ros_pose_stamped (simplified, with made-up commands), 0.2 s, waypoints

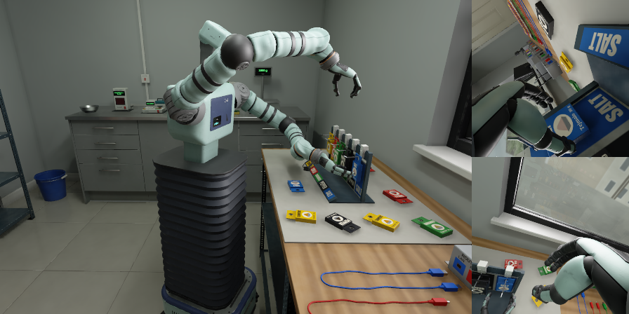R 566 11 431, 2 34 -94, 100 0 2, 34, tips 12 16 104, 18 63 105, 3 63 105. L 604 90 120, 88 39 -26, -41 91 -1, 65, tips 13 0 105, 18 -78 106, 3 -78 105. Base. Camera 650 -1030 538, -41 85 -33, 90 43 0
right_pose: {position: {x: 0.5658, y: 0.0113, z: 0.4311}, orientation: {x: -0.693, y: -0.699, z: -0.131, w: 0.115}}
right_gripper: {position: 0.0345}
right_thumb: {thumb_x: 0.0123, thumb_y: 0.0159, thumb_z: 0.1043}
right_index: {index_x: 0.0176, index_y: 0.0627, index_z: 0.1050}
right_middle: {middle_x: 0.0032, middle_y: 0.0632, middle_z: 0.1050}
left_pose: {position: {x: 0.6037, y: 0.0900, z: 0.1200}, orientation: {x: -0.168, y: 0.775, z: 0.122, w: 0.597}}
left_gripper: {position: 0.0651}
left_thumb: {thumb_x: 0.0128, thumb_y: -0.0002, thumb_z: 0.1047}
left_index: {index_x: 0.0176, index_y: -0.0779, index_z: 0.1058}
left_middle: {middle_x: 0.0031, middle_y: -0.0780, middle_z: 0.1053}
base: {forward: 0.0000, left: 0.0000, turn_left: 0.000}

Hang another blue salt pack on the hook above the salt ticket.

right_pose: {position: {x: 0.5658, y: 0.0109, z: 0.4311}, orientation: {x: -0.693, y: -0.699, z: -0.132, w: 0.115}}
right_thumb: {thumb_x: 0.0124, thumb_y: 0.0156, thumb_z: 0.1043}
right_index: {index_x: 0.0176, index_y: 0.0624, index_z: 0.1050}
right_middle: {middle_x: 0.0032, middle_y: 0.0633, middle_z: 0.1050}
left_pose: {position: {x: 0.5735, y: 0.0794, z: 0.1302}, orientation: {x: -0.168, y: 0.774, z: 0.123, w: 0.598}}
left_gripper: {position: 0.0656}
left_thumb: {thumb_x: 0.0129, thumb_y: 0.0002, thumb_z: 0.1046}
left_index: {index_x: 0.0176, index_y: -0.0777, index_z: 0.1058}
left_middle: {middle_x: 0.0032, middle_y: -0.0782, middle_z: 0.1053}
base: {forward: 0.0001, left: -0.0001, turn_left: 0.000}
